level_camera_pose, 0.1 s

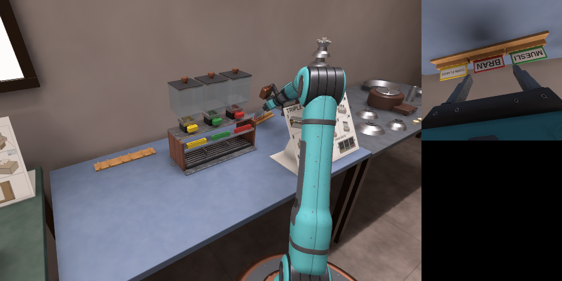R 297 588 1347, -50 70 50, -71 0 -71, 89. Base. Camera 668, 0 50 86, 100 1 0
R574647587450570550429500429089 B500500500

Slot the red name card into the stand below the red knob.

R575649587450569552428500431089
